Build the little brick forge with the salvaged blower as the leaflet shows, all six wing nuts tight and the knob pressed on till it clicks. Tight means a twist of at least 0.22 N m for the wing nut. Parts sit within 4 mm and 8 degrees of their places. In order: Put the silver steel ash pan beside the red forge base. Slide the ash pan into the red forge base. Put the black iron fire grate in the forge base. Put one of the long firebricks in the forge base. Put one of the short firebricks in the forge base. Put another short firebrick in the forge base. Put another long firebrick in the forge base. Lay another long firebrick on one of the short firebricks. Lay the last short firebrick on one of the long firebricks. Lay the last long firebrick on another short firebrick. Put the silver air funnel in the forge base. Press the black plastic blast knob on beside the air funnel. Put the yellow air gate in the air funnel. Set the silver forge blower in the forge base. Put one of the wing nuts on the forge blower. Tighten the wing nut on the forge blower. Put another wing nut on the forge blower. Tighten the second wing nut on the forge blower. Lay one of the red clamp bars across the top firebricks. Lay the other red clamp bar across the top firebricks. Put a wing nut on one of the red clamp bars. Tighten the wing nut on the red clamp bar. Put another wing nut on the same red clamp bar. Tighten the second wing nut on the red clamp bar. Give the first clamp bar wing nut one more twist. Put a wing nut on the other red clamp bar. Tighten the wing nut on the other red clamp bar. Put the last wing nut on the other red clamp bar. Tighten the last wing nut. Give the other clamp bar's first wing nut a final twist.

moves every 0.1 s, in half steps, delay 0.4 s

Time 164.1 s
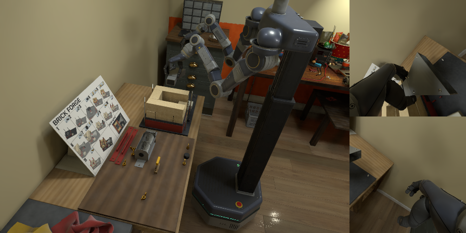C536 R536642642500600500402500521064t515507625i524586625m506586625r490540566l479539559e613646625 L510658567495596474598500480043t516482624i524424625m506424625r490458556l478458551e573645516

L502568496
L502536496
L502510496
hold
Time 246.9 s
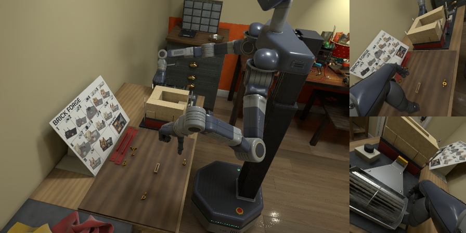C536 R494699590506600499479500402033t514513625i515577626m506544574r490541566l479539560e567631616 L509660421500600500561500421080t515501624i524406626m507406626r490459566l479461560e584651410

R486498497
R486498501t497505499
R486496505
R487498509t495502500
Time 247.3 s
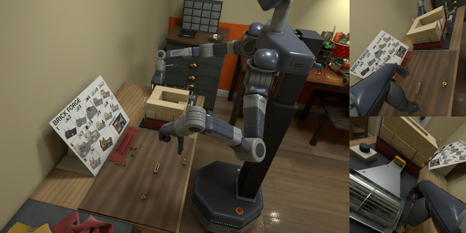C536 R491699588506600499479500402029t518516624i515577626m506544574r490541566l479539560e565631614 L510660421500600500561500421080t515501624i524406626m507406626r490459566l479461560e584651410

R489498513t495500500
R493498515t494498501
R497498514t494496501
R499498516t495495501
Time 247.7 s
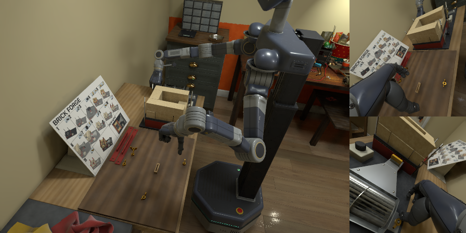C536 R488699588506600498479500402024t518522623i515577626m506544574r490541566l479539560e561630610 L510660420500600501561500421080t515501624i524406626m507406626r490459566l479461560e584651410

R503500518t496493500
R507500520t497493500
R509500519t498492500
R513498517t499492500
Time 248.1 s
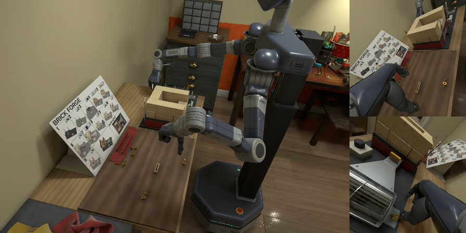C536 R487699591506600498479500402023t515523624i515577626m506544574r490541566l479539560e558629606 L509660420500600501561500421080t515501624i524406626m507406626r490459566l479461560e584651410

R515498515t500491501
R519500513t501492501
R521500509t503494501
R520500505t504496500e515500521
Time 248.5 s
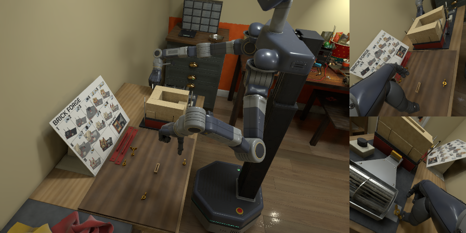C536 R487699593506600498479500402025t512520624i515577626m506544574r490541566l479539560e558628606 L509660420500600501561500421080t515501624i524406626m507406626r490459566l479461560e584651410

R518500501t505498500
R518498497t505499500
R518498493t506500500
R515498491t506502500
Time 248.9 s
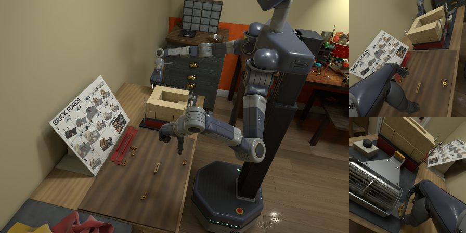C536 R490699595505600499479500402031t511514625i515577626m506544574r490541566l479539560e562629611 L509660420500600501561500421080t515501624i524406626m507406626r490459566l479461560e584651410

R511500487t506503500
R507500487t505504500
R505498486t504505500
R503498484t503506500
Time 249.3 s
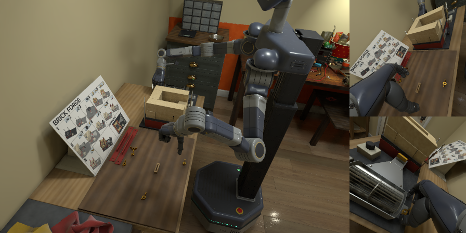C536 R493699594506600499479500402034t513512624i515577626m506544574r490541566l479539560e565630615 L509660420500600501561500421080t515501624i524406626m507406626r490459566l479461560e584651410

R501500486t502507500
R499498490t501508500
hold
Rt500507499
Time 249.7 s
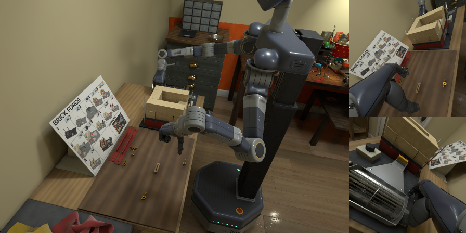C536 R494699592506600499479500402033t517512625i515577626m506544574r490541566l479539560e567631617 L509660421500600500561500421080t515501624i524406626m507406626r490459566l479461560e584651410

Rt499507499
hold
Rt498505499
hold
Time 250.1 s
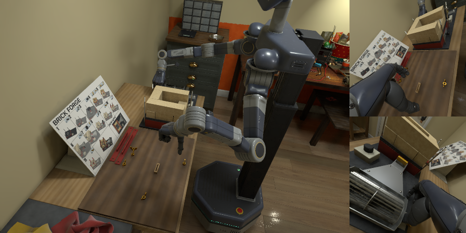C536 R494699590506600499479500402030t518515625i515577626m506544574r490541566l479539560e567631616 L509660421500600500561500421080t515501624i524406626m507406626r490459566l479461560e584651410

Rt497504499
hold
Rt497503500
hold
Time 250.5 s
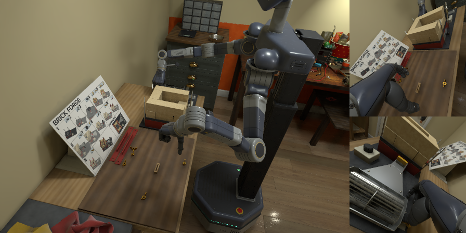C536 R494699590506600499479500402027t517518624i515577626m506544574r490541566l479539560e567631616 L510660420500600500561500421080t515501624i524406626m507406626r490459566l479461560e584651410

Rt497502500
R500498498
R495500492t497501500
R491500491
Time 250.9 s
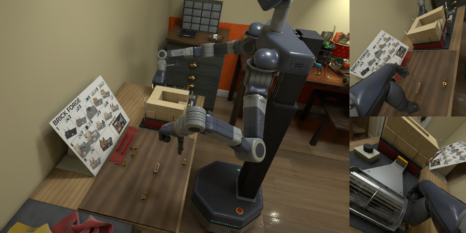C536 R494699590506600499479500402027t516518624i515577626m506544574r490541566l479539560e567631616 L510660420500600500561500421080t515501624i524406626m507406626r490459566l479461560e584651410

R489498493
R490498495t498502499
R488498497
R486498501
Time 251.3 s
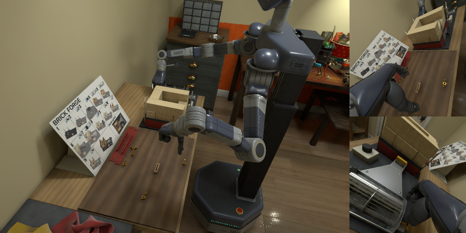C536 R493699589506600499479500402028t515517625i515577626m506544574r490541566l479539560e566631615 L510660420500600500561500421080t515501624i524406626m507406626r490459566l479461560e584651410

R488498503
R488500507t495501500
R489500511
R491500515
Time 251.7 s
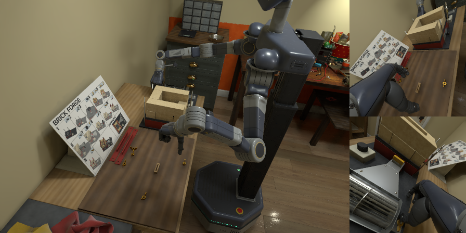C536 R490699588506600498479500402028t517517624i515577626m506544574r490541566l479539560e563630612 L510660420500600500561500421080t515501624i524406626m507406626r490459566l479461560e584651410

R497500516t495497500
R501500518t496496500
R503500518t496495500
R505500518t497494501 L502498502
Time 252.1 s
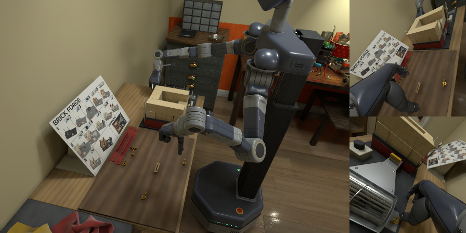C536 R487699589506600498479500402025t516521624i515577626m506544574r490541566l479539560e560629608 L510660420500600501561500421080t515501624i524406626m507406626r490459566l479461560e584651410

R509500519t498493501
R513500517t499493501
R515500515t501493500
R517500513t502493500
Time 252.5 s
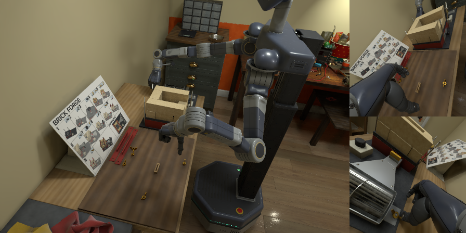C536 R486699592505600498479500402024t513521624i515577626m506544574r490541566l479539560e557628606 L509660420500600501561500421080t515501624i524406626m507406626r490459566l479461560e584651410

R521500511t503494500
R520500507t504496500
R520500503t505497500
R520500499t505498500
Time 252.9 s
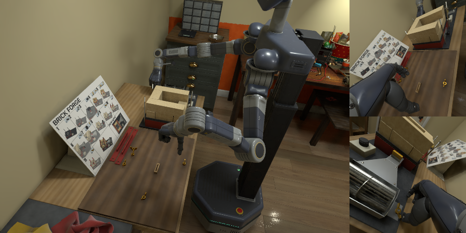C536 R488699594505600499479500402028t511517624i515577626m506544574r490541566l479539560e559628607 L509660420500600501561500421080t515501624i524406626m507406626r490459566l479461560e584651410

R518500495t505499501e515502517
R515498491t505501501e513500515
R513498489t505502501
R511500485t505504500
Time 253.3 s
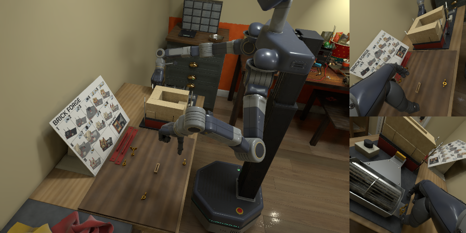C536 R491699595505600499479500402032t512513624i515577626m506544574r490541566l479539560e563630612 L509660420500600501561500421080t515501624i524406626m507406626r490459566l479461560e584651410

R507500485t505505500
R505498486t504506500
R501498484t503506499
R497500484t502507499
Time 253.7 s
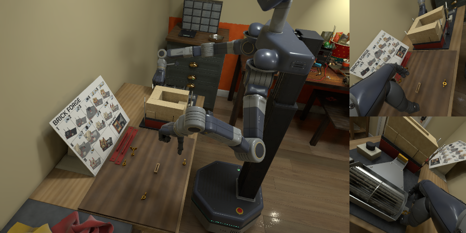C536 R493699593505600499479500402034t514512625i515577626m506544574r490541566l479539560e566630616 L509660421500600500561500421080t515501624i524406626m507406626r490459566l479461560e584651410

R495500486t501507499
R491498489t500507499
R489498491t498507499
R487498493
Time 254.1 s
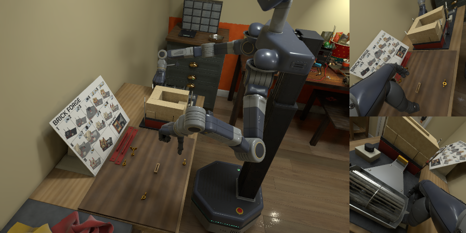C536 R494699591506600499479500402032t518513625i515577626m506544574r490541566l479539560e567631616 L509660421500600500561500421080t515501624i524406626m507406626r490459566l479461560e584651410

R486496497t497505500
R486496499t496504500
R486498503t495503500
R486498507t494502500
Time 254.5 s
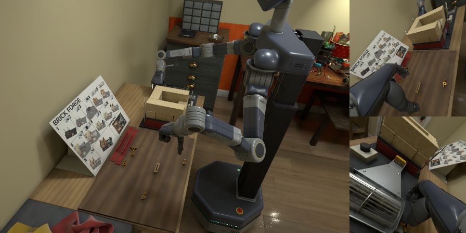C536 R492700588506600499479500402028t519517624i515577626m506544574r490541566l479539560e565631614 L509660420500600500561500421080t515501624i524406626m507406626r490459566l479461560e584651410

R489498511
R491498513t494499500
R495498516t494497500
R499498516t494495500
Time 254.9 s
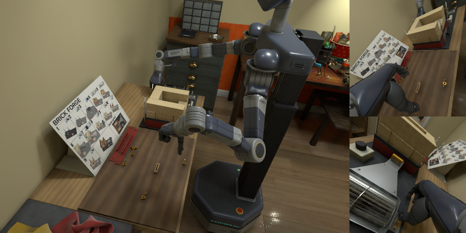C536 R489700588506600498479500402025t518520624i515577626m506544574r490541566l479539560e561630610 L510660420500600500561500421080t515501624i524406626m507406626r490459566l479461560e584651410

R501498518t495494500
R503500516t496493500
R503500512t498492500
Rt499492500
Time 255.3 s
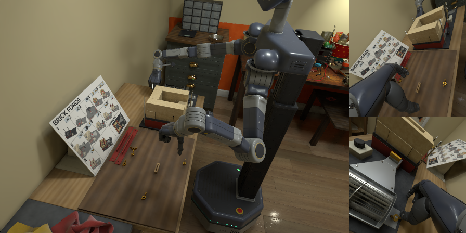C536 R487699590506600498479500402023t515523624i515577626m506544574r490541566l479539560e558629607 L509660420500600501561500421080t515501624i524406626m507406626r490459566l479461560e584651410

Rt500493501
Rt501494501
Rt502494501
Rt502495500
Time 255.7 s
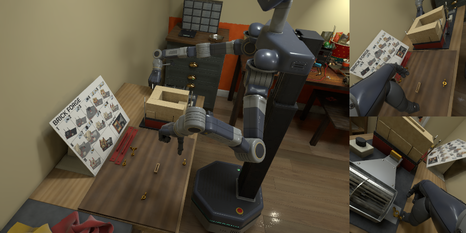C536 R486699592506600499479500402026t512519624i515577626m506544574r490541566l479539560e557628605 L509660420500600501561500421080t515501624i524406626m507406626r490459566l479461560e584651410

Rt503496500
hold
Rt503497500
hold
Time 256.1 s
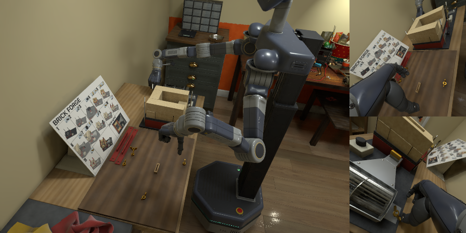C536 R486699592506600499479500402029t512516625i515577626m506544574r490541566l479539560e557628605 L509660420500600501561500421080t515501624i524406626m507406626r490459566l479461560e584651410

Rt503497500
hold
hold
Rt503498500
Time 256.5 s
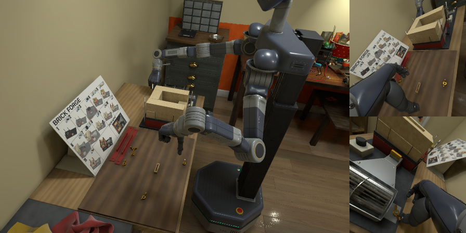C536 R486700593506600499479500402030t514516624i515577626m506544574r490541566l479539560e557628605 L509660420500600501561500421080t515501624i524406626m507406626r490459566l479461560e584651410

hold
R506498506
R511498509
R513498513t503498501
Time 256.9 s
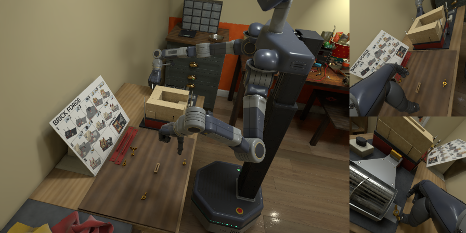C536 R486700593506600499479500402030t514515624i515577626m506544574r490541566l479539560e557628605 L509660420500600501561500421080t515501624i524406626m507406626r490459566l479461560e584651410

R515498513
R519498511
R519500509t502498500
R520500505
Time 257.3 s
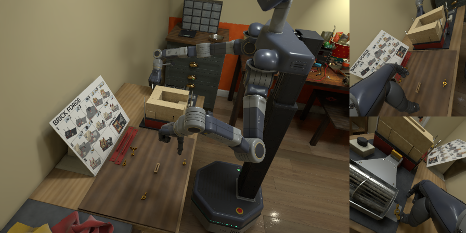C536 R487700594506600499479500402029t515517624i515577626m506544574r490541566l479539560e558628606 L509660420500600501561500421080t515501624i524406626m507406626r490459566l479461560e584651410

R520500499
R520500495
R518498493
R515498489t503501500e511500513
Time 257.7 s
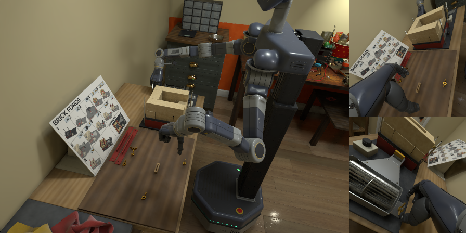C536 R490699595505600499479500402029t515516625i515577626m506544574r490541566l479539560e561629610 L509660420500600501561500421080t515501624i524406626m507406626r490459566l479461560e584651410

R513498487
R509498487t503503500
R505500486t503504500
R503500484t503505500
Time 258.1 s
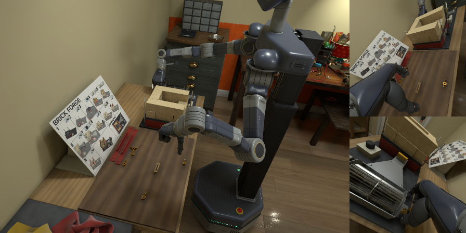C536 R493699595505600499479500402032t514514625i515577626m506544574r490541566l479539560e565631615 L509660420500600501561500421080t515501624i524406626m507406626r490459566l479461560e584651410

R501500482t503506500
R497498484
R493498486t502507500
R491498489t500507499
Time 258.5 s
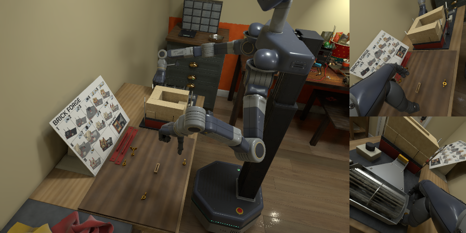C536 R494700592506600499479500402032t515513625i515577626m506544574r490541566l479539560e567631617 L509660421500600500561500421080t515501624i524406626m507406626r490459566l479461560e584651410

R489498489t499507499
R487498493
R486498497t497505499
R486498499
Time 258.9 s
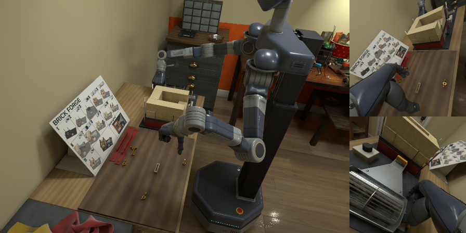C536 R493700589506600499479500402030t518515625i515577626m506544574r490541566l479539560e566631615 L509660421500600500561500421080t515501624i524406626m507406626r490459566l479461560e584651410

R486496503t495503500
R486496507
R489498511t494500500
R491498513t493499500
